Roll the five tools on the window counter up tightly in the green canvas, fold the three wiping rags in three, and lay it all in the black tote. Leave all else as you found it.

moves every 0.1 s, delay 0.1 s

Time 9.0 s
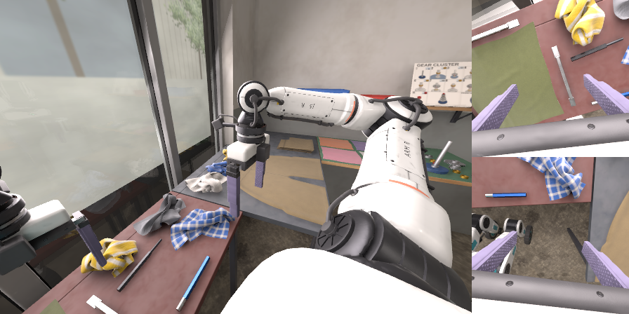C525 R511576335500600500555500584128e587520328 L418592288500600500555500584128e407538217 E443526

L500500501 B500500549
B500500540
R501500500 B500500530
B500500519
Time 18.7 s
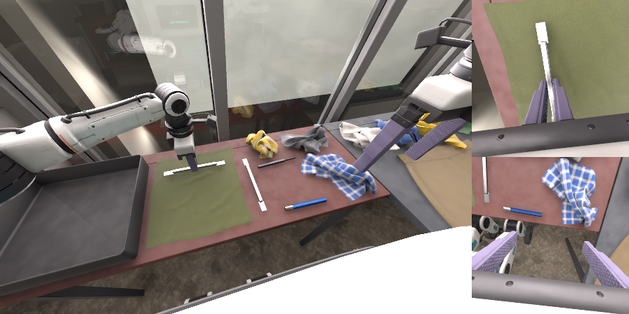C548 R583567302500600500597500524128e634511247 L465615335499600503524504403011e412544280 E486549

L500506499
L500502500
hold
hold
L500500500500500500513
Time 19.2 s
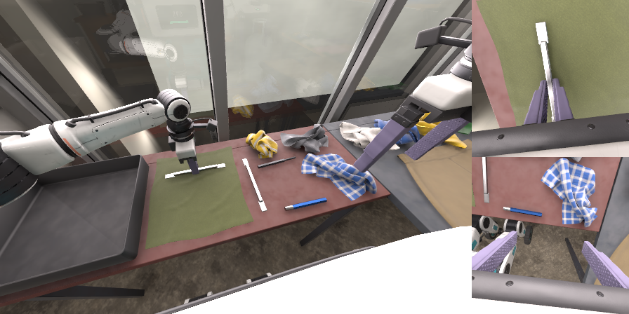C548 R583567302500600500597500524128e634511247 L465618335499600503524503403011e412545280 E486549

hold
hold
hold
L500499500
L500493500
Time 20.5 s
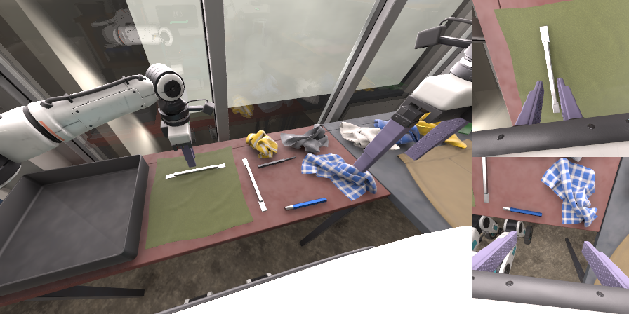C548 R583567302500600500597500524128e634511247 L464604335499600503524504403027e411539280 E486549

hold
L486490498
L472479497
L465475497
L465478497e478488487
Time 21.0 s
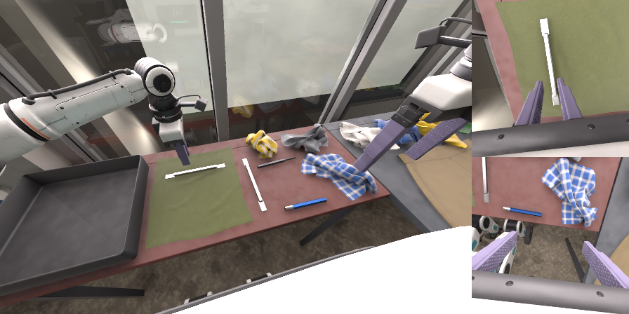C548 R583567302500600500597500524128e634511247 L458600334499600504524504403027e407537278 E486549

Re499497500 L465484498e480489487
L464489499
L462494499
L461496501
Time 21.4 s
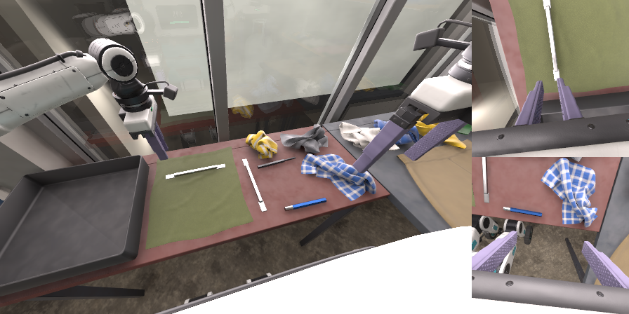C548 R583567302500600500597500524128e634511247 L442593333499600503524504403027e397534272 E486549

L459498503
L457499505
L456499506
L456499506
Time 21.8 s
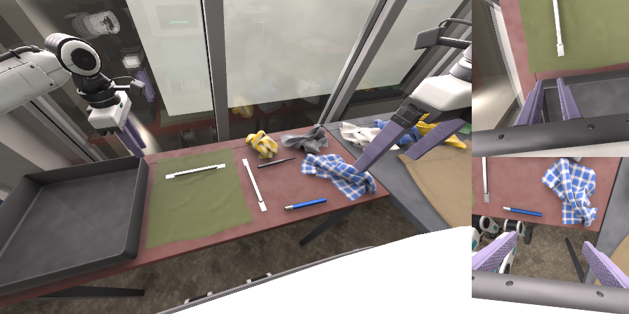C548 R583567302500600500597500524128e634511247 L424592335499600503524503403027e390534266 E486549

L457499506e493496492
L458499506e495495495
L461499506
L465501505
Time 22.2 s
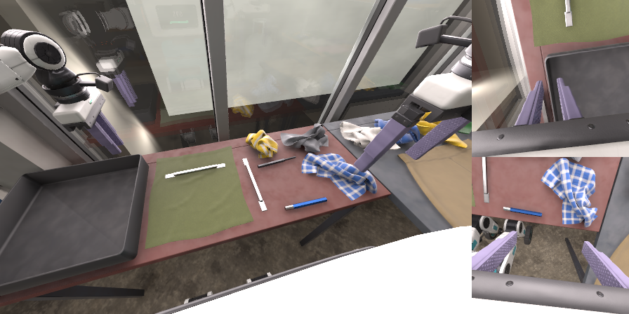C548 R583566302500600500597500524128e633511247 L405591338499600503524503403027e387533263 E486549

L468503504
L470503503
L472505502
L476506502
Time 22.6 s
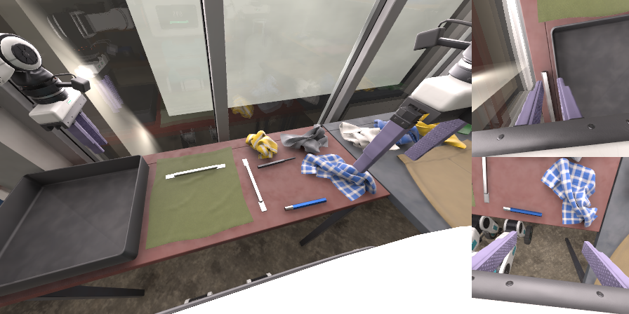C548 R583567302500600500597500524128e634511247 L391592339499600503524503403027e387533263 E486549

L486504501
hold
hold
hold
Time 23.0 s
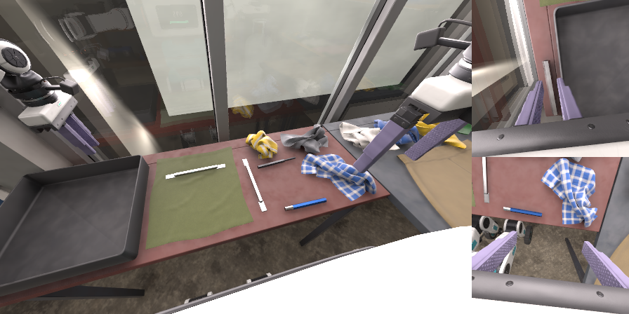C548 R583567302500600500597500524128e634511247 L384594340499600503524503403027e387534263 E486549

L492503500
L484505500499499500500
L480506499498499499500
L481506499
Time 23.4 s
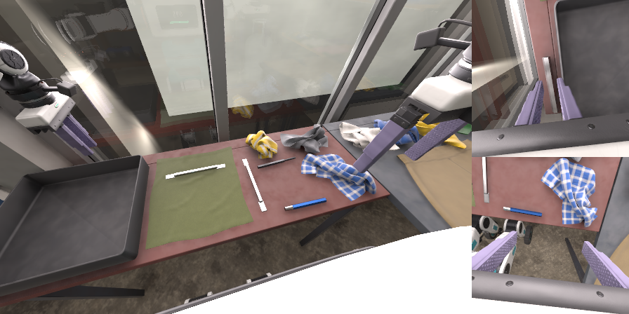C548 R583567302500600500597500524128e634511247 L381595340499600503524503403027e388535264 E486549

L481506499499500500500
L482505500499500500500
L489503500499500500500
hold
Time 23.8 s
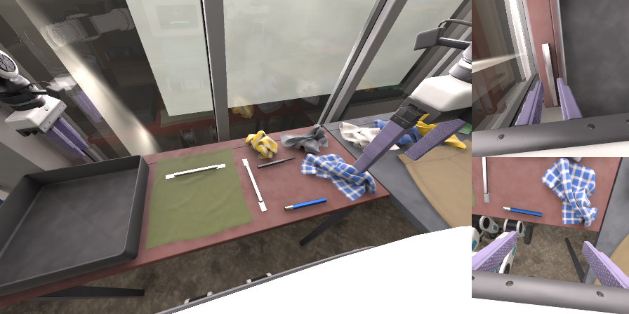C548 R583567302500600500597500524128e634511247 L372597340500600500525500403027e391535267 E486549

hold
L499508501500500500503
L499517501
L500521500
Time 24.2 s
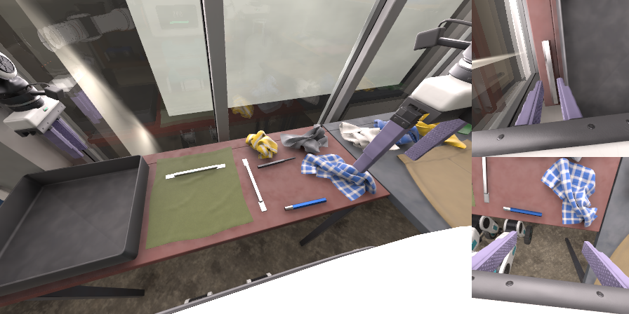C548 R583567302500600500597500524128e634511247 L371599340500600500524500403027e392536268 E486549

L500519500
L500517500
L500516501
L500515500
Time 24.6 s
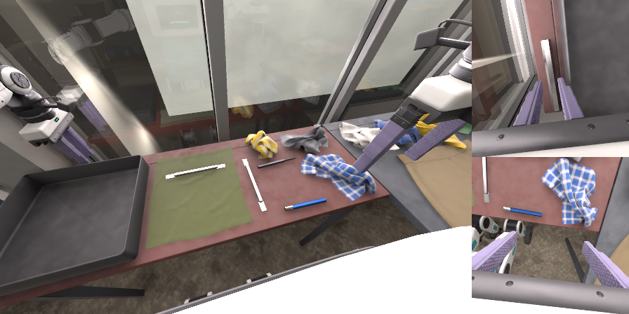C548 R583567302500600500597500524128e634511247 L371607340501600500524500403030e392540268 E486549

L500513500499500500500
L500513500
L501513501
L500512500
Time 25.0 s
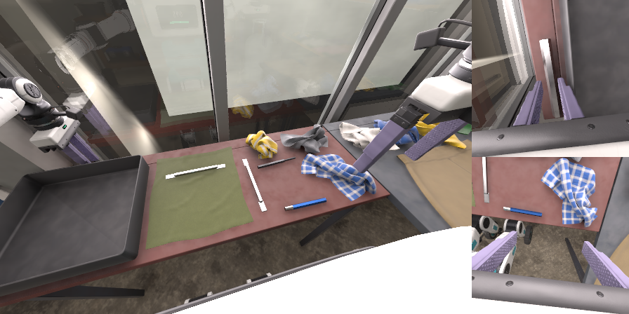C548 R583567302500600500597500524128e634511247 L372614340501600499524499403030e394543269 E486549

L500511500
L500509500
L500506500
hold
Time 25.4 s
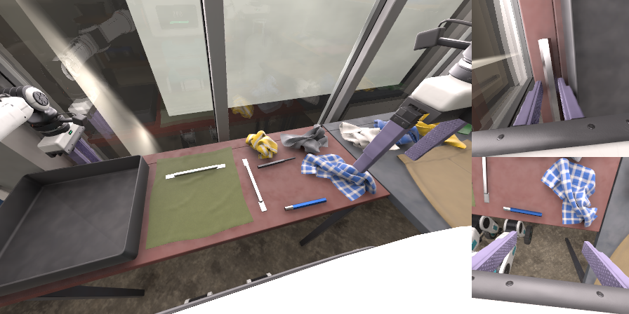C548 R583567302500600500597500524128e634511247 L372618340501600499524499403030e395545269 E486549

hold
L500500500500499500470
hold
hold
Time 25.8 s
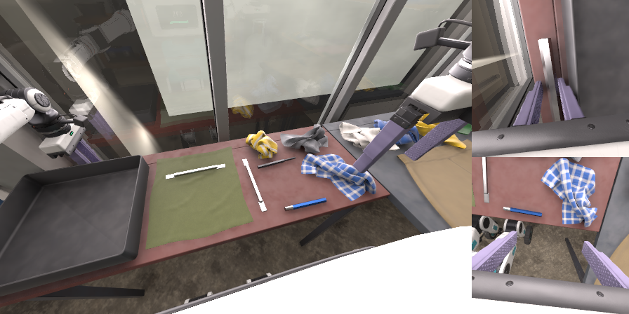C548 R583567302500600500597500524128e634511247 L371619340501600499525499403030e395545269 E486549

L500500501
hold
hold
hold
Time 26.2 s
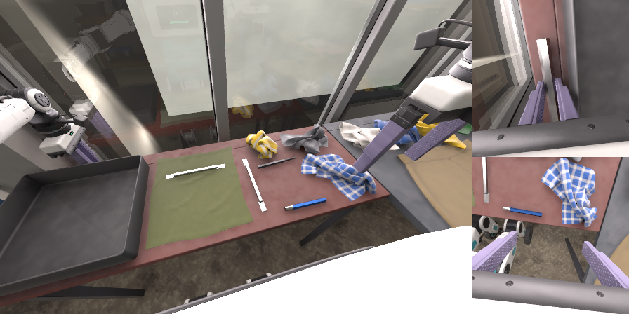C548 R583567302500600500597500524128e634511247 L371619340501600499525499403021e395545270 E486549

hold
L500489500
L501478500e492487494
L501472500e493484494
L502472499500500500500
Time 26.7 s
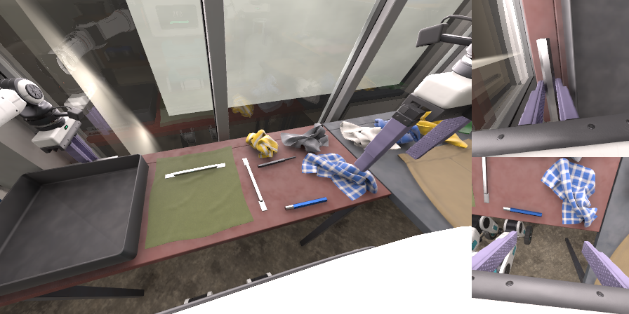C548 R583565302500600500597500524128e633510247 L372611340500600499525499403021e394541269 E486549

L505470500
L507470499
L509473500
L513479500
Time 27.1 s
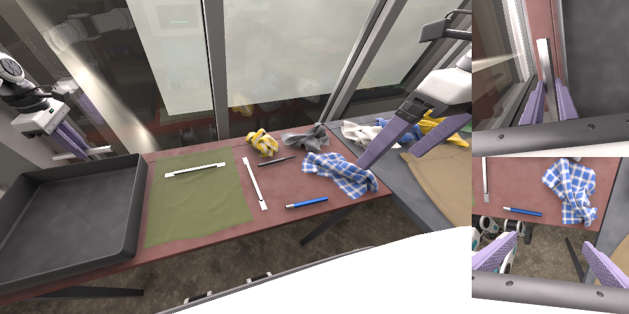C548 R583565302500600500597500524128e633510247 L374598340500600499525499403021e391534267 E486549

L519487500
L524494499500501500500
L531498498
L537499497
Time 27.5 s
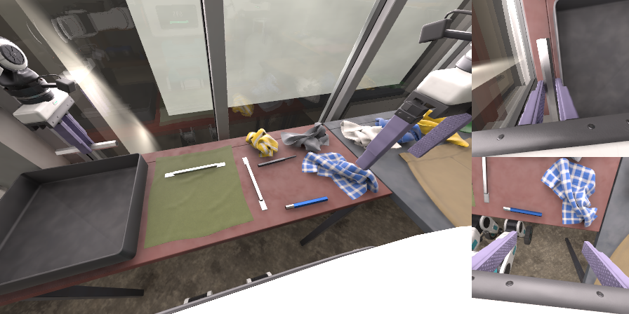C548 R583565302500600500597500524128e633510247 L383593339500600499524500403021e390532265 E486549

L544498496
L547498495
L549499495
L550499495e505500506
